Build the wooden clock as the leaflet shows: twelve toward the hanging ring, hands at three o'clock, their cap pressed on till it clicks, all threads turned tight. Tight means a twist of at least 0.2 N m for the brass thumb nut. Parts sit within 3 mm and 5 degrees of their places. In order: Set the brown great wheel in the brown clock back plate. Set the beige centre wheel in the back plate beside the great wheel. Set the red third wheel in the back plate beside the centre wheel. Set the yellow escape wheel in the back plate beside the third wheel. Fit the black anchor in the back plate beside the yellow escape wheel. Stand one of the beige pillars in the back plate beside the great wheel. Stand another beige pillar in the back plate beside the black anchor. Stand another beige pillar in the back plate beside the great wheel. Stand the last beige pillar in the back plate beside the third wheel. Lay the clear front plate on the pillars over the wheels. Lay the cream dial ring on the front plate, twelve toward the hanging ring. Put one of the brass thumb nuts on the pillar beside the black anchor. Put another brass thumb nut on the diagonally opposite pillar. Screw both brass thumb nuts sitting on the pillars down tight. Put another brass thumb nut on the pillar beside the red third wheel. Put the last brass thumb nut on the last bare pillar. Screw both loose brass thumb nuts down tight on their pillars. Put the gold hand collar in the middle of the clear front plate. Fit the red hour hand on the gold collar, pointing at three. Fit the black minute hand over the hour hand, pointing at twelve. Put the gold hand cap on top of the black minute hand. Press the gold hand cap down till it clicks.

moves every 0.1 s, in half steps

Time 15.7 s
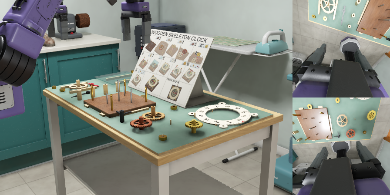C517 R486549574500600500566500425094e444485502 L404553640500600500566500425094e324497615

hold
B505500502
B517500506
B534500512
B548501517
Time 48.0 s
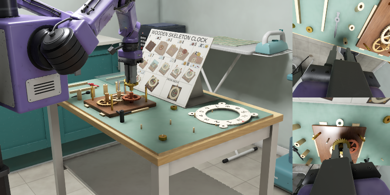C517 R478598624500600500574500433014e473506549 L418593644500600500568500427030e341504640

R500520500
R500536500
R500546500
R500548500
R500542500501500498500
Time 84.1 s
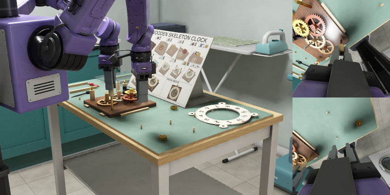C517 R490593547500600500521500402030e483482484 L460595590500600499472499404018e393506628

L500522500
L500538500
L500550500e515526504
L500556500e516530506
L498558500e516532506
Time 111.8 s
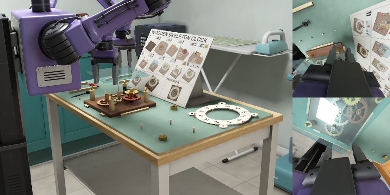C517 R456591595499600498597500474066e501509530 L470590659502600503599498516032e408479667

R530510464505482497500e513518443 L485516440
L490514459492492502500
hold
L495504481
hold
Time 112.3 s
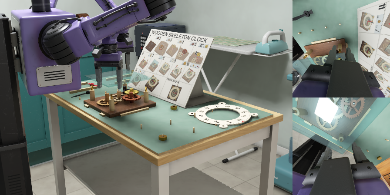C517 R460593588500600498598500482066e503512522 L469592653501600503597498523032e410478663

R503496514
hold
hold
hold
hold
R506502515 L498506484494498501500
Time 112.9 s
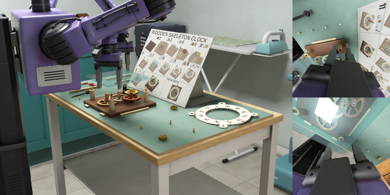C517 R460593588500600497598500482066e503512522 L469592653501600503597498523032e410478663

R510508514505498497500 L500512484494498499500
R510518514 L500524484
R508526515 L500532484
R506532515 L498538484
R504536516 L498542484e531518509
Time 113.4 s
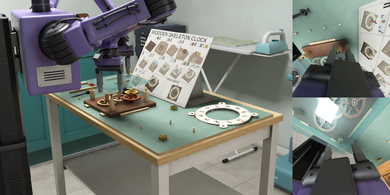C517 R460598588500600497598499482066e503513524 L469597653502600502597498524032e413479663

R504534516 L498540484
R504530516e509522510 L498534484
R504520516e506520509 L498522484
hold
hold
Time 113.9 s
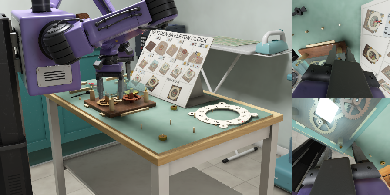C517 R460603588500600497598499482066e504517525 L469602653502600502597498524032e418481663

L496502483
hold
hold
R504502516 L498508484
R504508516 L498514484
R504514516 L498520484
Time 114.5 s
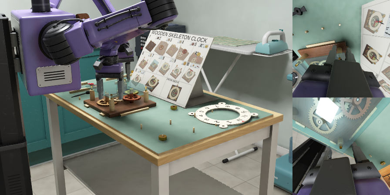C517 R460604588500600497598499482066e505518526 L469603653502600502597498524032e418481662

R504516516506498499507 L498520484494498501507
R504512507 L498516492
R501506498506498499507 L500508502494498501512
R498496482 L504500517
R494490468502500500500 L506492532498502500500
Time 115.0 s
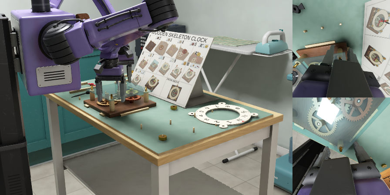C517 R461606588501600499599499483079e505519525 L469606653501600500597499524044e420483664

R497478472500502500500 L505486528500510500500
R500464482500506500500e495480470 L503480520500520500500
R508440492500510500500e489470464 L500476518500540500500e470506538
R523420492500516500496e484460450 L502474526500558500500e461514553
R553412489500522500500e480462427 L504478542500576500500e455526571
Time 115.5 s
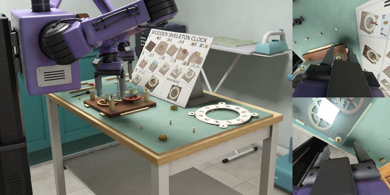C517 R461599585501600500598499479079e504514519 L469602657501600499600499508044e415484670

R584420484500528500494e480474410 L506484558500588500500e453538579
R612446479500528500500e483498405 L507490570502594500500e454548581
R629474473500528500500e489518412 L506494577502598500500e453554579
R639500470498526500500e494532423 L507496579502598500500e454556573
R643512469498524500497e495536435 L505496579502600501497e456558566
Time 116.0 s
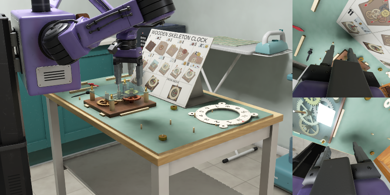C517 R481588581501600500592499462073e501514502 L471600670501600499587498450044e406492685

R645520469498524500500e495538448 L505496579502600501497e459558559
R645522469500522498500e498536457 L507494579502600501500e461558553
R647524468500522498500 L507494579502600500500e464558548
R647524468500522498497 L507494579502600500500e467556543
R647524468500524498500 L507496579502600500500e472554536
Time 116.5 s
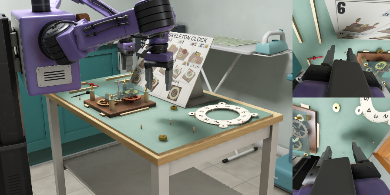C517 R508592575500600500586500449067e500520493 L472599684500600499538499408041e399503695

R645524469500524498500 L507496579502598500500e477552530
R645524469500524498500 L507496581502598500500e479546526
R645524469500522498497 L507494579502600500500e483546523
R645522471500522500500 L506498575502600500500e489544521
R645522471500522500500 L504504569502600500500e492542518
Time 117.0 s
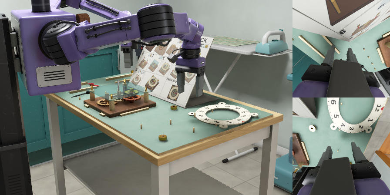C517 R535596570500600500577500436064e502525494 L473598699501600500474500403041e395513701

R645522471500522498500 L505514561502600500500e497540515
R645524471500522498497 L504526550502600500500e501536512
R643526471500524498500 L503536536500594500500e505536511
R639530472500524498500 L502542524500586500500e506532509
R620546477500524498500 L501540514500566500500e508530508
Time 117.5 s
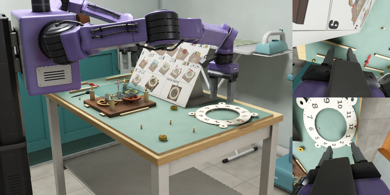C517 R562600564499600500566500425061e506530504 L474603709500600499422500437041e395520703

R594562481500522498500 L501534506502548500500e505520505
R561566489500518498500 L500522502
R534560494499512496497 L500512500502514500500
R514542499
L498502499500502500500
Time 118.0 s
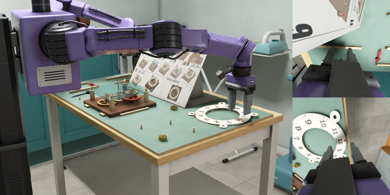C517 R575610561499600500558500419058e508538514 L474607710500600500411500455041e396522704

hold
hold
L500500500
hold
hold
R502506501502500500500
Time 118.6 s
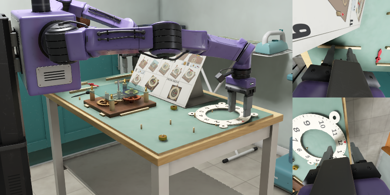C517 R575612562501600499558499418058e508538514 L474607709500600500410500456041e396522704

R505516503505500497500
R505528505507500496500
R505538505507500494500
R505538503
R503534503
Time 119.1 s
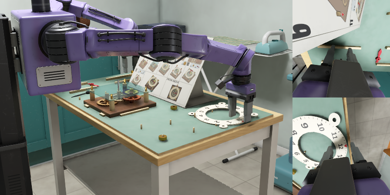C517 R576618562503600503558501418058e508540514 L474607709500600500410500456041e396522704

hold
hold
R500504500
hold
hold
R500502500500502500460
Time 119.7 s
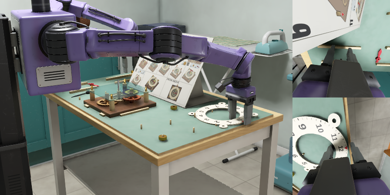C517 R576620563503600503558501418058e508541515 L474607709500600500410500456041e396522704

R498500500500502500460
R498486500500502500460
R498468500500500500490
R500436498500500500490
R500412498500498500490e498462484
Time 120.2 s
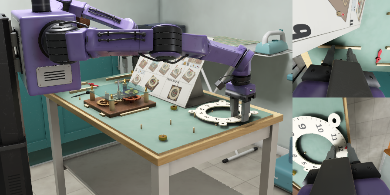C517 R576616563503600503557500418037e508539514 L474608709500600500410500456041e396522704

R500404498500490500500e498464484
R498408500500480502500
R498414500500472502500
R498416500499468502500
R489404507500462500500
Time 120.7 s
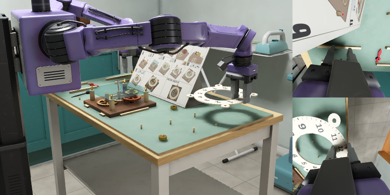C517 R576599563503600503566501425037e508533511 L474608709500600500410500456041e396522704

R475392514498456500500
R449398529500450500500e490458478
R424416541499448502500e490466476
R400452555499448502500
R382482566499450502500
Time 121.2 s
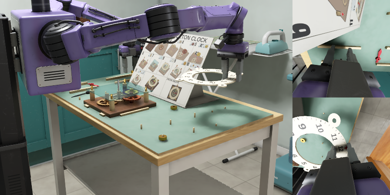C517 R567582568502600503586500449037e506525507 L474608709500600500410500456041e396522704

R372504574499450502500
R367516580499452502500e496494493
R366520584499454502500e502500508
R367522588500454502500
R370520591500454502500
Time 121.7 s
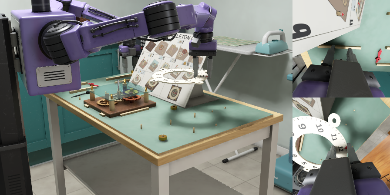C517 R543584583500600502598500478037e505523506 L474607709500600500410500456041e396522704

R371520595500454500500
R373516597500456500500e507496562
R374514599500456500500e507500570
R376514598499456502500e505504579
R378514598499454502500e501502588
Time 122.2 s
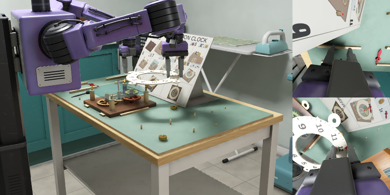C517 R521587599500600502600500505037e506523518 L474608710500600500410500456041e396522704

R380512597500454500500e497504596
R378514598500454500500e491504599
R378512598500456500500e486508604
R380514597500456500500e480510606
R390522589500456500500e478520602
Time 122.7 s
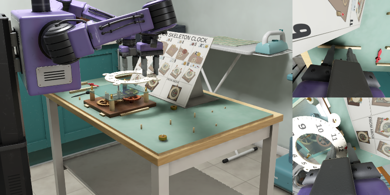C517 R496590620500600500593500537037e505523537 L474607709500600500410500456041e396522704

R404534577500458500500
R433544553500466500500
R461544532500476500500
R482534513
R495520503
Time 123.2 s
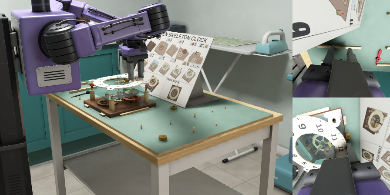C517 R483597630500600500583500556037e501528549 L474608710500600500410500456041e396522704

hold
R500502500500498500500
hold
hold
hold
hold
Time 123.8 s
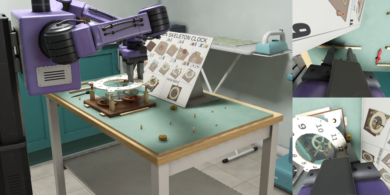C517 R483598630500600500582500557037e501529550 L474608710500600500410500456041e396522704

hold
R500504498500498502500
R497510497
R497514497502498501500
R497516497
R498516499
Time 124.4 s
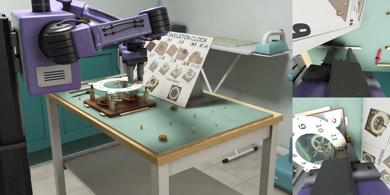C517 R483599630500600501582500558037e502530549 L474608710500600500410500456041e396522704

R498514499
R500510500
hold
hold
hold
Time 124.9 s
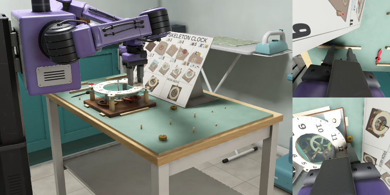C517 R483602630500600501582500558037e502531549 L474608710500600500410500456041e396522704

hold
R500506500
R500512500e501516504
R500514500e502514500
R500508498500500500515
hold
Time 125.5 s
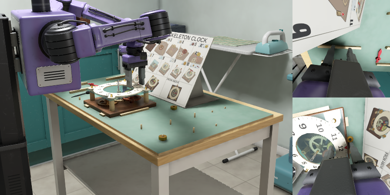C517 R483603630499600501582500558052e502532549 L474608710500600500410500456041e396522704

hold
R500500500
R500498500 L502500500
R500486500 L514500505498500499500
R500470500 L530502511495500497500
R500442500 L548504521493500496500
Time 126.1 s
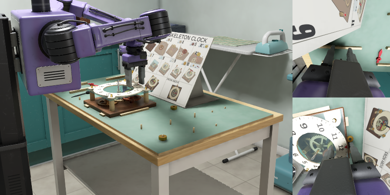C517 R482603630499600501582500558052e502531549 L475608710500600500410500456041e397522704

R505424497500508500497e496456491 L564506528490500494500
R531426476498548500497e501446469 L576508533488500495500
R562444452498592500500e506442447 L580510534486500493500
R590480431498608500500e513454427 L582508533486500493500
R602514420498602500500e517476420 L582508533488500493500
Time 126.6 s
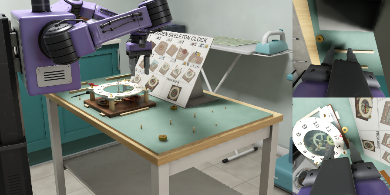C517 R489591625500600501596500528049e503522542 L489609716504600491410499455041e410525701

R607538414498588500500e519498419 L583508535488500493500
R607550414498578500497e518510423 L581508536488500493500
R607554416500574500497e517516426 L572508532490500492500
R605558417500572498500e514520431 L560506525490500494500
R595562423500568498500 L539504515
